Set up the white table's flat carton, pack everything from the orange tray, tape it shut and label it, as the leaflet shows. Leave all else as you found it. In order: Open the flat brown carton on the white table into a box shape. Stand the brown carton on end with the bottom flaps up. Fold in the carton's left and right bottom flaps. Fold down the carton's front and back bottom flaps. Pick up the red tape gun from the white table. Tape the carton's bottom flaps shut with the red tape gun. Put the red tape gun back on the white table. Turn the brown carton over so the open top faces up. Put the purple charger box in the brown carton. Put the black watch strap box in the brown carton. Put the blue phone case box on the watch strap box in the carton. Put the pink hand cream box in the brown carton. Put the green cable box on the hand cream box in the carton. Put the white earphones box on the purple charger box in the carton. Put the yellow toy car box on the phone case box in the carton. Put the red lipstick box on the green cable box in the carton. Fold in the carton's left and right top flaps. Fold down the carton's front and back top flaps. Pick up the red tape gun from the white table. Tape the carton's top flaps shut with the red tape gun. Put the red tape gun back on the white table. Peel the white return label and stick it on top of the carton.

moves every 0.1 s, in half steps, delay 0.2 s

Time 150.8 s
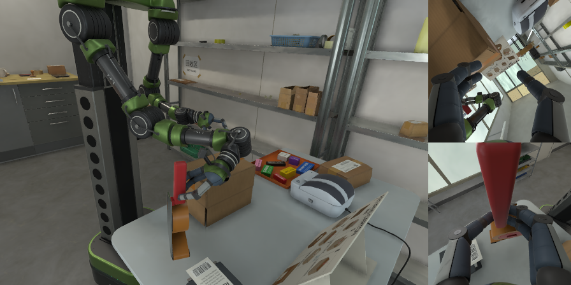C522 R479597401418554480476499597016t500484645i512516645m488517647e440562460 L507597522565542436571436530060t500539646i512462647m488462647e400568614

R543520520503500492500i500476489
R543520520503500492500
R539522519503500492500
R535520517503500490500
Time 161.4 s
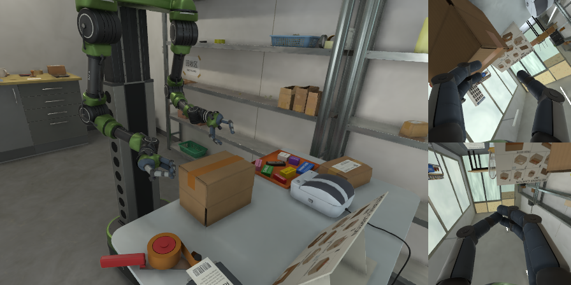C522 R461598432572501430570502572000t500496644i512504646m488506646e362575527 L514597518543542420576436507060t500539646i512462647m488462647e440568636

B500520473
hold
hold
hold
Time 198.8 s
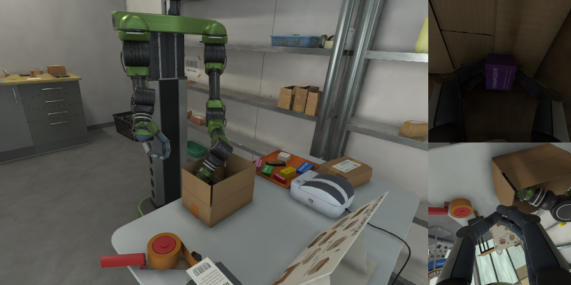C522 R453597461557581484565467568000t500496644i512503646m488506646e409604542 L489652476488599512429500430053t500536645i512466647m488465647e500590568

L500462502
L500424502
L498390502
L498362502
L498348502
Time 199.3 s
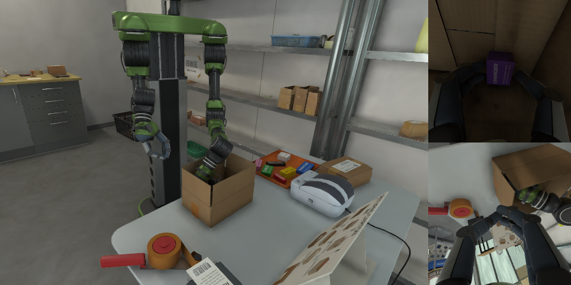C522 R453597461557581484565467568000t500496644i512503646m488506646e409604542 L489645476488599512429500430053t500536645i512466647m488465647e500590568

L501340504
L505340505t500504500i500495500m500496500
L518354514502494500500t500510500i500489500m500490500
L536376527502488500500t500510500
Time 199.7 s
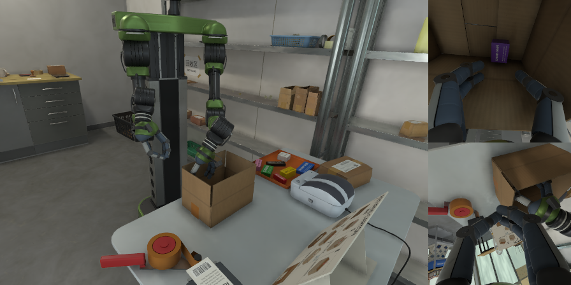C522 R453597461557581484565467568000t500496644i512503646m488506646e409604542 L488625476488599512429500430053t500536645i512466647m488465647e500589566

L569410547502476498500
L600444567501466496500
L623470582501458496500
L632484588501454496500
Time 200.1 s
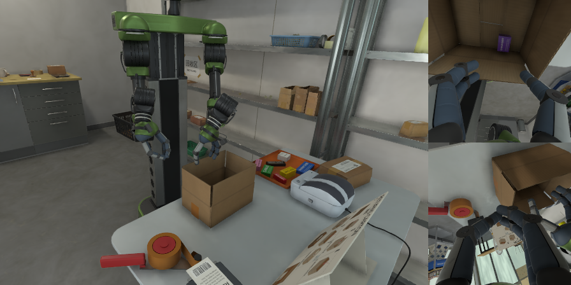C522 R452597461557581484565467568000t500496644i512503646m488506646e409604542 L495603480488599511435501424073t500546645i512456647m488456647e503587565

L634494590501454494500
L634500588501454494500
L634508588501454494500
L634512588501454494500
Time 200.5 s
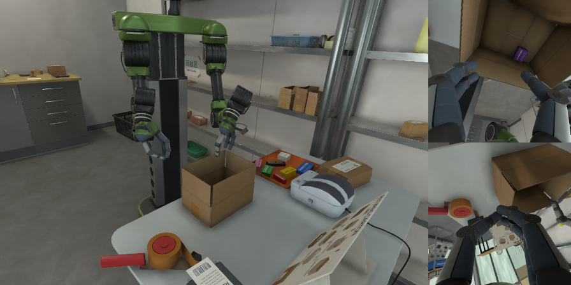C522 R453597461557581484565467568000t500496644i512503646m488506646e409604542 L515601493488599508455502411074t500546645i512455647m488455647e510593575

L632518588501454494500
L632522588501454494500
L632526588501454494500
L632528588501454494500
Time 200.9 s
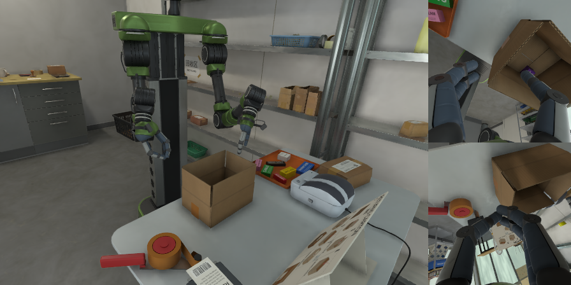C522 R453597461557581484565467568000t500496644i512503646m488506646e409604542 L537603506489599506479503402074t500546645i512455647m488455647e514597585

L632532588501454494500
L631534586501454492500
L629538587501454492500
L629540585501454492500
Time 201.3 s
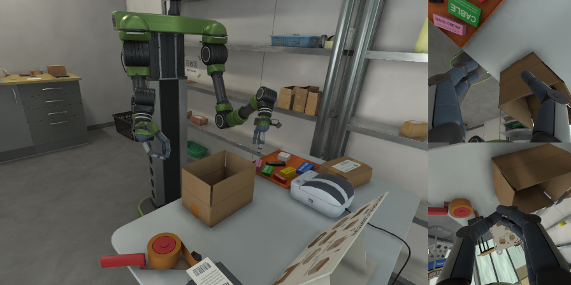C522 R453597461557581484565467568000t500496644i512503646m488506646e409604542 L555607518490599504501504400074t500546645i512455647m488455647e517598591

L629544585501454494500
L627548585501454494500
L627550585501456494500
L625554583501456494500
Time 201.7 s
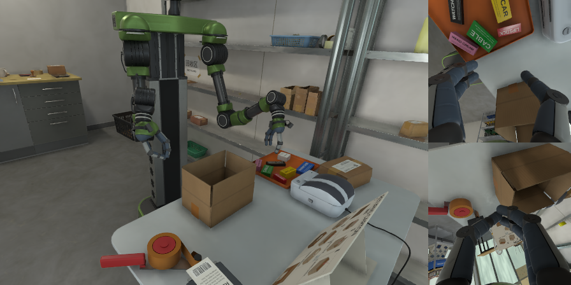C522 R453597461557581484565467568000t500496644i512503646m488506646e409604542 L578614533493600502529504404074t500546645i512455647m488455647e520599599

L623556582501456492500
L620562580501456492500
L620566580501458492500
L618570578501460494500
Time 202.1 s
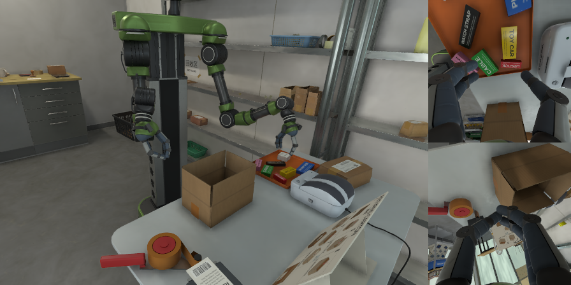C522 R453597461557581484565467568000t500496644i512503646m488506646e409604542 L596622544495600501549503413074t500546645i512455647m488455647e523599602

L614572575499460494500
L605572568499464494500
L584560555499470494500
L562542540501478494500
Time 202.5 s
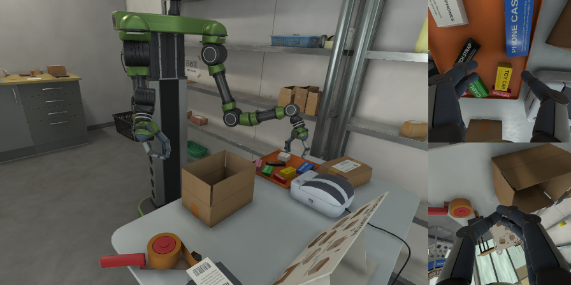C522 R453597461557581484565467568000t500496644i512503646m488506646e409604542 L617634558498600500569502428074t500546645i512455647m488455647e530597605

L536522523
hold
hold
L498500502
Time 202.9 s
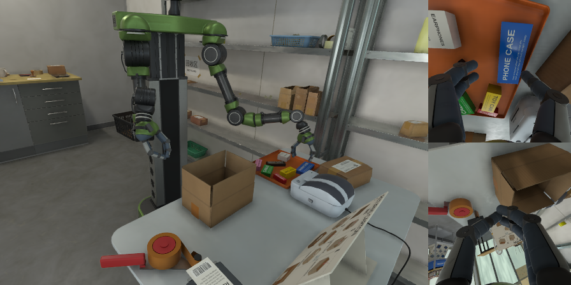C522 R453597461557581484565467568000t500496644i512503646m488506646e409604542 L627641564500600500577500436074t500546645i512455647m488455647e533596605

hold
hold
hold
hold
L498498498
